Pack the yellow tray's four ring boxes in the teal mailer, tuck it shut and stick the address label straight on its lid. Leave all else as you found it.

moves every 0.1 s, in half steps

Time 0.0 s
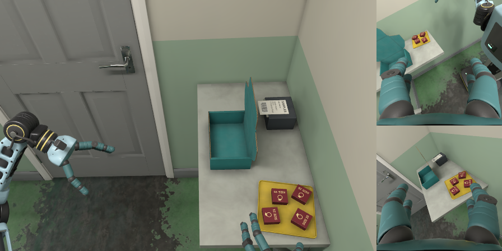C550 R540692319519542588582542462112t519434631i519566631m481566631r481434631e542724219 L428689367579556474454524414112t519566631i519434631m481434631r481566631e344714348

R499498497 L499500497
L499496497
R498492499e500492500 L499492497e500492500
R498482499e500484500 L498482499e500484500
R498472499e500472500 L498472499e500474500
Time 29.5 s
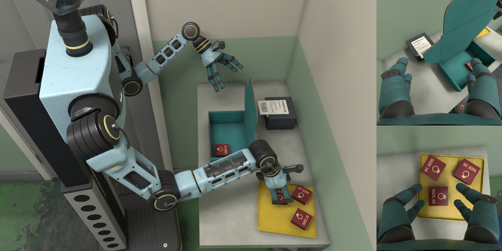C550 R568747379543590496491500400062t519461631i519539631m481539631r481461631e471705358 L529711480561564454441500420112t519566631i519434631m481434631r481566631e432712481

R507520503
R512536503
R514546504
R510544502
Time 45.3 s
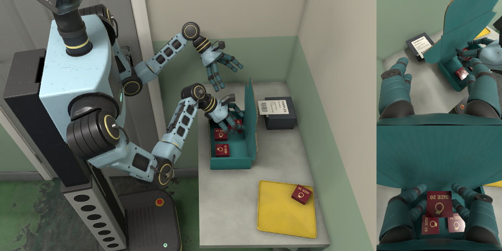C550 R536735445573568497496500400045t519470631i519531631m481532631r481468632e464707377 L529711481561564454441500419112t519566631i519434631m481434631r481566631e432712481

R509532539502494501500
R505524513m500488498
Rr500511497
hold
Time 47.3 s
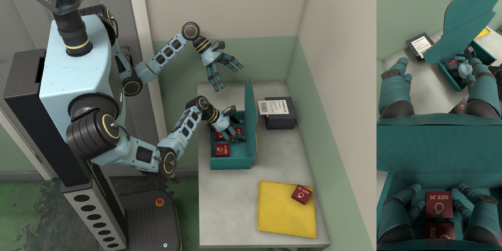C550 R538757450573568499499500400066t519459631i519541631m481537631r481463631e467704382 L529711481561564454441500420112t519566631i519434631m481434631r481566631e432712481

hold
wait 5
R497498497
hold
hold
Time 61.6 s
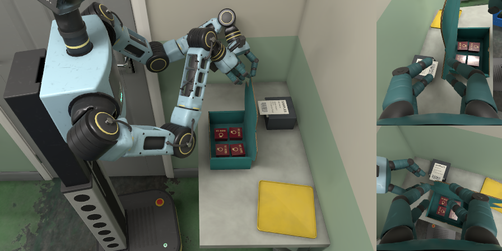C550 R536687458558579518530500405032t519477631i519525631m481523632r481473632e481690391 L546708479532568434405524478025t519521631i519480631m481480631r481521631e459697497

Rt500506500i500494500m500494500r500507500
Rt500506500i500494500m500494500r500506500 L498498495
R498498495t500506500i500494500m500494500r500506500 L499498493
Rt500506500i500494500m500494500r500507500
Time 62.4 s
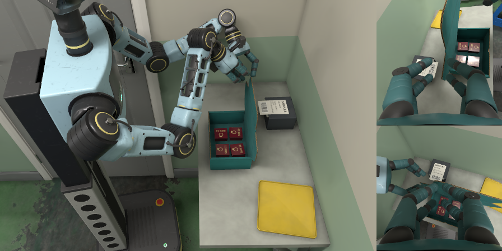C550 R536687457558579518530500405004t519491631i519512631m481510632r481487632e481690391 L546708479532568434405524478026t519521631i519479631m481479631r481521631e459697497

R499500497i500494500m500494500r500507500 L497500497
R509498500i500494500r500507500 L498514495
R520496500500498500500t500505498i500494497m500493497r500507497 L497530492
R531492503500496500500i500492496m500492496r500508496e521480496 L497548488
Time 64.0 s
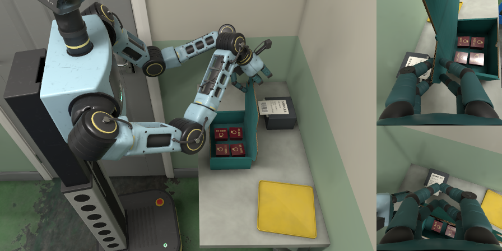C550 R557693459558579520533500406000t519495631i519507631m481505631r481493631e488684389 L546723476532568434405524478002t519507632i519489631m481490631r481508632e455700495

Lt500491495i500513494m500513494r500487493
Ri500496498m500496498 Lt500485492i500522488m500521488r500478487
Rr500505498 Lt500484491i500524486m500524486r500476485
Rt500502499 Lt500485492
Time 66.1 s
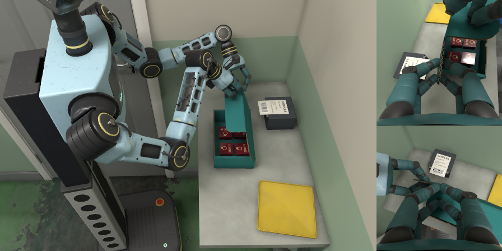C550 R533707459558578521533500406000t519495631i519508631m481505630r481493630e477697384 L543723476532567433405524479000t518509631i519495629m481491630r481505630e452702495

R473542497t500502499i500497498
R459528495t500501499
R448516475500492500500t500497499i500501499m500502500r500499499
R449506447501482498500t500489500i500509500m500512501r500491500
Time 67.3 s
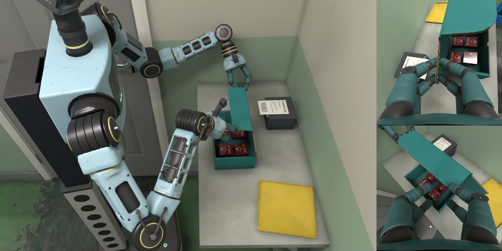C550 R521710414546573551573501432031t519478631i519525631m481523631r481478631e462700328 L543722476532568434405524479000t518506630i519493630m481492630r481505630e453702495

R527490385500454489500
R545490417498454486500t500501500i500496500m500499500r500501500 Lt501485492i500521488
R561492451493454486500
R572494475491454485500
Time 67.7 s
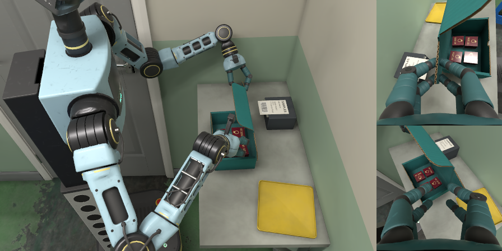C550 R528709401536571560588494453028t519479631i519522632m481522631r481479631e459686311 L543722476532568434405523479000t519506630i519492630m481492630r481505630e453702495

R575496489487454485500
R576496496487454485500
R564498500489462486500
R548498500491470490500
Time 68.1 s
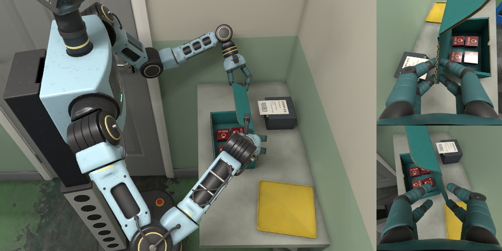C550 R540709401526573563596485477027t519479631i519522632m481521631r481479631e469684315 L543723476532568434405523478000t519506630i519492630m481492630r481505630e453702495

R526498501494482493500
hold
R500498500
hold
hold
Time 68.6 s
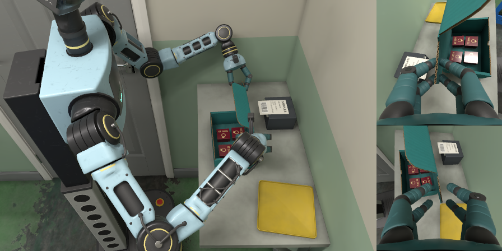C550 R542708401524573563597483483027t519479631i519522632m481521631r481479631e472684317 L543723476532568434405523479000t519506630i519492630m481492630r481505630e453702495

hold
hold
R497498501 L497498501
R497498503 L497498503
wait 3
R499506502500500496500
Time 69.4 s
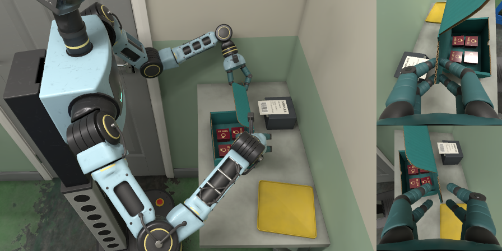C550 R542708401524573563597483483027t519479631i519522632m481521631r481479631e472685317 L543723476532568434405523479000t519506630i519492630m481492630r481505630e452702495

R503514503500498489500
R506530507500496480500
R508542508500496476500
R509552510500498480500
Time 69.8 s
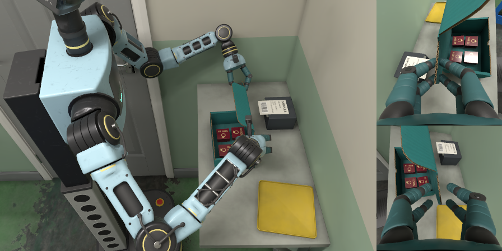C550 R544712402529571564595475485027t519479631i519522632m481521631r481479631e470686317 L543723476532568434405523479000t519506630i519492630m481492630r481505630e452702495

R507552510499500487500
R507546510
R503540508500500496500t500506500i500494500m500495500r500505500
R502526505
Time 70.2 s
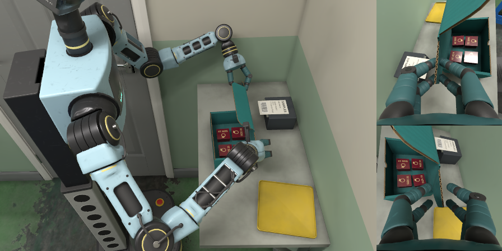C550 R545721403533569564594469485025t519480631i519521632m481521631r481479631e468689319 L543723476532568434405523479000t519506630i519492630m481492630r481505630e453702495

R499516502t500506500i500494500m500495500
Rt500506500i500494500m500495500r500505500
R497500501t500506500i500494500m500495500r500505500 Lt500485493m500524486r500479488
Rt500506500i500494500m500495500
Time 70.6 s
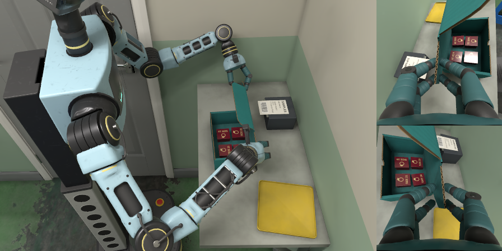C550 R546723404534569564594468485009t519488631i519514632m481515631r481485631e468690319 L543722476532568434405523479000t519506630i519492630m481492630r481505630e452702495

Rt500506500i500494500m500495500r500505500
Rt500506499i500494499m500495500r500505500
Ri500494499m500495500
Rt500501499i500499499m500495500r500505500
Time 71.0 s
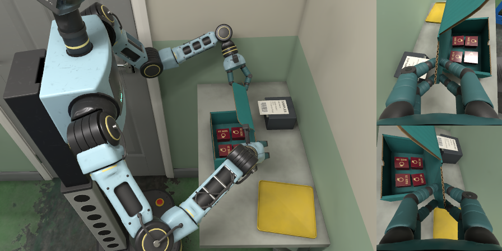C550 R546723404534569564594468485000t519493631i519509632m481510631r481491631e468690319 L543723476532568434405523479000t519506631i519492630m481492630r481505630e453702495

Rm500500499r500505500
Rt500502499i500497499m500498499r500501500
Rt500507498i500489496m500491496r500507497
Rt500511495i500482492m500483492r500513493
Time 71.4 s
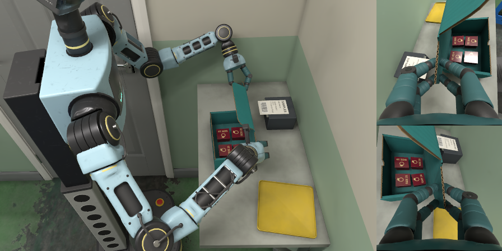C550 R546723404534569564594468485000t519493631i519509632m481509631r481493631e468690319 L543723476532568434405523479000t519506631i519492630m481492630r481505630e453702495

Rt500514493i500478489m500479489r500518490
Rm500481490
Rt500511495i500481491m500483492r500515492 Lt500488493i500519489m500521488r500483490
Rt500510495i500483491m500484492r500513493 Lt500489495i500517491m500518490r500485492e497496521
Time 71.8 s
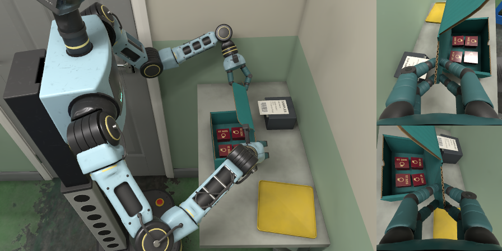C550 R546723404533569564594468485000t519494631i519508632m481508631r481494630e468690319 L543722476532568434405523479000t519506630i519492630m481492630r481505630e453702495

Rt500509496i500484492m500485493r500512494 Lt500491496i500514493m500516492r500487494e494494532
Rm500486493e497514512 Li500513493m500515492r500488494
Ri500485493r500512494e488530527 Lt500492497i500512494m500514493r500489495
Rm500487494e479546543
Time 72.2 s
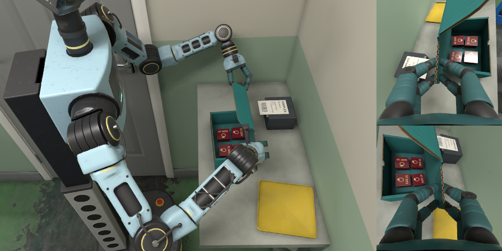C550 R546722404533569564594469485000t519494631i519508632m481508631r481493631e467692321 L543722476532568434405523479000t519506631i519492630m481492630r481506631e451701499

Rt500509496r500511494e475550550 L498498499500498500500i500512494m500513493
R497500497499504502500 L495500496499492497500t500492496r500490495
R495500491500508504500 L495500491501486494500i500511494
R491500485501512507500t500508496 L493500482499474488500
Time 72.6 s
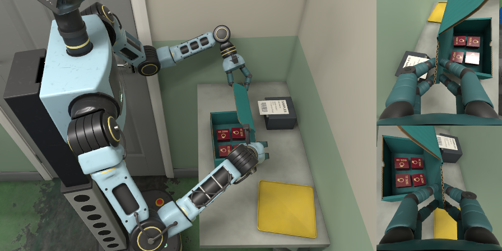C550 R545723403534569564594470483000t519494631i519508632m481508631r481493630e464698326 L543723475536567435407525474000t519506631i519491630m481491630r481506631e450702498

R487500479502518510500 L489500475497466488500t500493497i500511495m500513494
R487500481505526513500 L485500476494460493500
R483500490509532519500 L483498479492460503500
R483500499510538522500 L482498486490460513500
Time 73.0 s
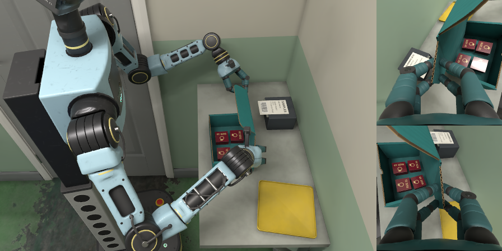C550 R543723400537570561593479469000t519493631i519507631m481508631r481493630e461698325 L541723472551565443415526454000t519506631i519491630m481491631r481505630e441708493

R480500506511540525500 L483500488488462517500r500491496
R480500511514540524500 L485500489487464520500
R479500513516540523500i500487493m500487494r500510495 L484500486485464520500
R481500513516542523500 L485498485483464519500
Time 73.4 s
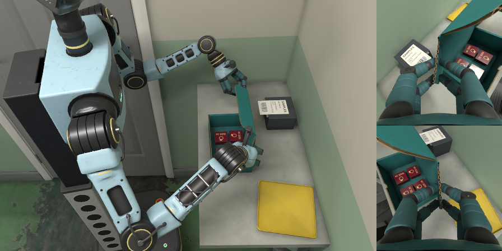C550 R541723401541571557585494447000t518493631i519507631m481508631r481494630e457701328 L539723470555567450425514435000t518506631i519491630m481491631r481505630e437710488

R483500514517542521500 L485500485483462519500r500493497
R484500517517542521500 L486500483484462517500
R486498518519542517500 L487500481485460515500
R485498520520542515500t500510496i500489495m500488495r500510496 L489500480485458513500
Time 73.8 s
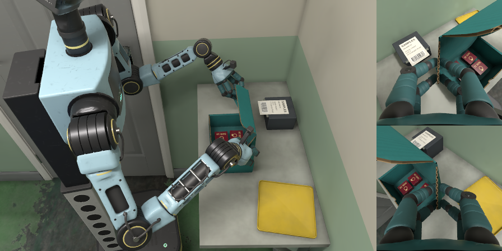C550 R539723403546571553570508429000t518492631i519506631m481507630r481493630e453705332 L537723468559568457440501420000t518506631i519492630m481491630r481506630e434711482

R487498520518544513500 L490500478486458511500
R487498520518544513500 L490498478487456510500
R488498521518546513500 L490498478488456508500
R490498522519546511500 L493498477488454508500e479500449
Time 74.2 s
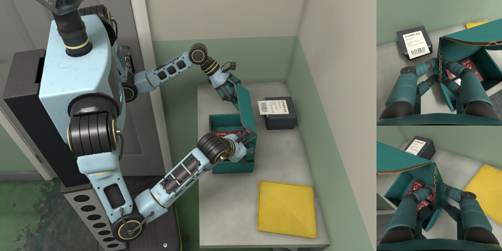C550 R537723406553570547549521415000t518492632i519506631m481507630r481493631e447709340 L536723465565569467462492408000t518506631i519492630m481492630r481506631e430712473

R492498523518546508500 L495498476488454508500e481500459
R492498523519544506500 L497498477489454506500e483500470
R492498523518544504500 L497498477488456503500e480500480
R488502521518540495500 L490502478489460495500t500492496r500491496e467502490
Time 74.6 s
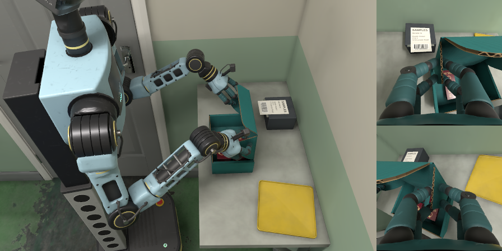C550 R536723409562568540525531408000t518491632i519506631m481507630r481492631e441712349 L536723462570569481488485402000t518507631i519492630m481492630r481506631e427712467

R481506518515532485500 L482506481489468486500
R468514512512520473500t500512495i500490496m500490496r500512494 L470516489490482474500
R459518508508508462500 L461520494493494462500
R455524504505500454500 L456526496496502455500
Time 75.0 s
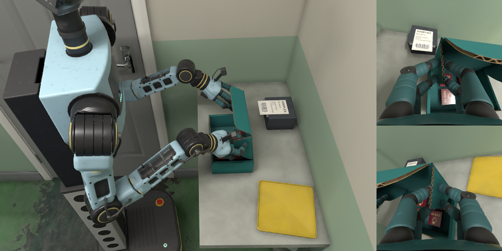C550 R532725410575555536519533408000t518491632i519506631m481507630r481492631e429712353 L532725461581556486496481402000t518507631i519493630m481492630r481506631e415712466

R453528503504496451500 L455530498497506453500
R455532502502494451500 L459534499498506451500
R457534503500494450500 L461536500498508451500i500509496m500512494r500490495
R460536502499492449500 L462538501500506452500
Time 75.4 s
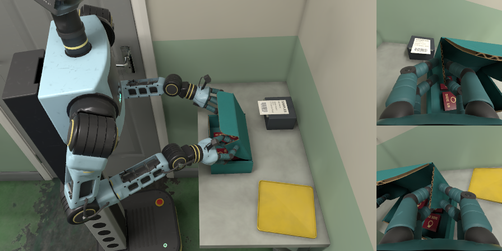C550 R526729410587532538530527408000t518491632i519506631m481507630r481492631e413708352 L526729460593532482487483402000t518507631i519492630m481492630r481507631e400711474

R462538503498492451500 L463540503503504453500
R465538500492490453500 L467542505508498453500
R470538500489490456500 L473542506513492456500
R475534498488492462500 L478538506514490464500m500511495r500489495
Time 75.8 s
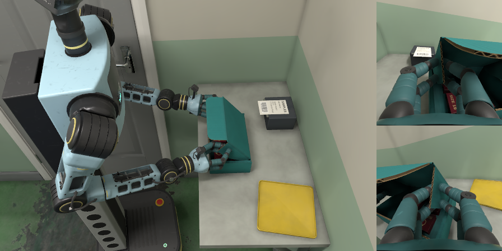C550 R521735410591511541540514409000t518491632i519506631m481507630r481492631e405705358 L521735461599508485486491401000t518507631i519492630m481492629r481507631e395709483

R482526496491494472500t500509495i500493497m500493497r500510495 L484530502511492474500
R488514497494496484500t500503499i500498499m500498499r500503499 L491518500507494484500
R492506499497498492500t500499500i500501500m500501500r500499500
Rt500497500i500503500m500503500r500497500
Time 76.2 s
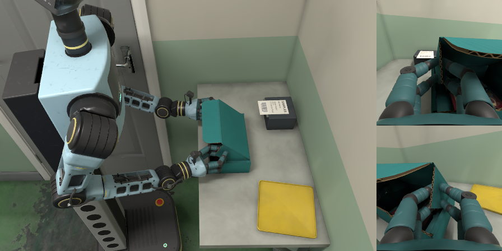C550 R519737409590504542542506410001t518490632i519508631m481509630r481491632e404704361 L519737461599499489488496401000t518506631i519492630m481492630r481507631e395709482

Rt500495500i500505500m500505500r500495500
Rt500484498i500517499m500517500r500484499
Rt500487499i500517500m500519500r500487500
Rt500492499i500512500m500514500
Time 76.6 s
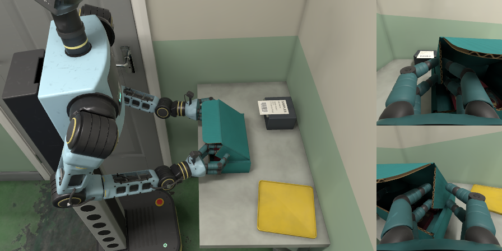C550 R519737409590503543542506410029t518477631i519522631m481524631r481479631e404704361 L519737462599499489489496401000t518506631i519492630m481492630r481507631e395710481

Ri500504500m500503500
hold
Rm500496500
R503500499
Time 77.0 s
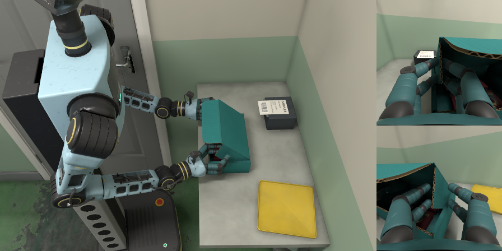C550 R519737409590503543542506410031t518476631i519524631m481524631r481477631e404704361 L519737461599499489489496401000t518506631i519492630m481492630r481507631e395709481

hold
hold
hold
hold
R481500489t500498500i500501500m500502500r500498500 Lt500484491i500520489m500521488r500478487
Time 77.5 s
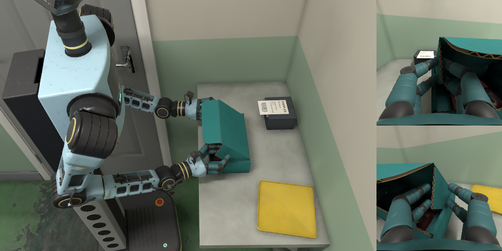C550 R519737409590503543542506410031t518476631i519524631m481523631r481477631e404704361 L519737461599499489489496401000t518506631i519492630m481492630r481506631e395709481

R463498479t500494500i500506500m500506500r500494500 Lt500475483i500533476m500534475r500465473
R445494462499500506500t500491500i500509500m500510500r500490500 Lt500471479i500538469m500539467r500460465
R445488447496500514500 Li500538469
R461480435492498527500
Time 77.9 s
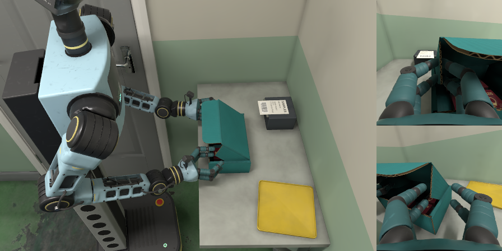C550 R511737403590508543542507410047t518468631i519531631m481531631r481468631e398700357 L520737462599499489488496401000t518505630i519493629m481493629r481505630e395710481

R486474428490498537500i500503500
R508472427489498543500
R521472433491498546500t500494500i500506500m500506500r500495500
R537478446494498548500t500482500i500518500m500518500r500483500
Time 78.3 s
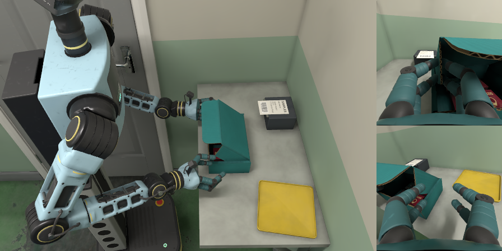C550 R512733391584532543541512410054t518465631i519535631m481535631r481465631e400694334 L519737461599499489489496401000t518505630i519493629m481493629r481505630e395710481

R553482464496498549500t500479500i500521500m500521500r500480500
R573492484500500550500
R588500500502502549500m500509500e674498428
R597506508504502550500e674500457
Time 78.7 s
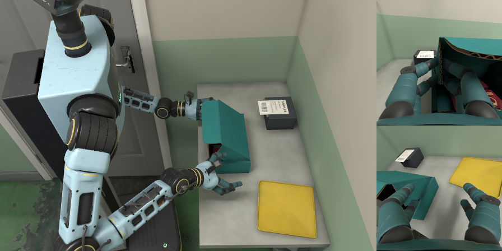C550 R524732389572554543536524410091t518446631i519553631m481553631r481447632e424693315 L519737461599499489489496401000t518505630i519493629m481493629r481505630e395709481

R600506511504502550500e668498482
R602504512506502551500
R601504519507502549500
R595506542507498544500
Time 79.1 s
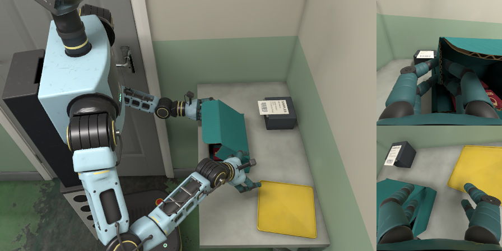C550 R540734391555571544526535410092t518446631i519554631m481554631r481447631e450694315 L519737461599499489489496401000t518505630i519493629m481493629r481505630e395709481

R583506574506494540500
R555506608503488528500
R529506633502484514500
R508506646500482504500
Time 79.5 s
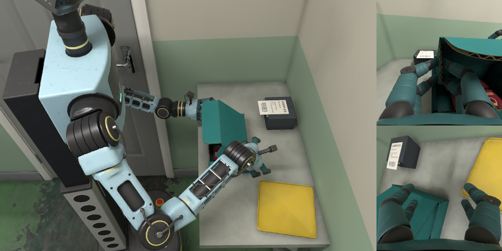C550 R549736407540578548526541412092t518446631i519554631m481554631r481447631e467698330 L520737461599499489489496401000t518505630i519493629m481493629r481505630e395709481

R499508646500482500500e549518596
R493510628499484497500e540512583
R490512603500486496500
R484514570500488496500
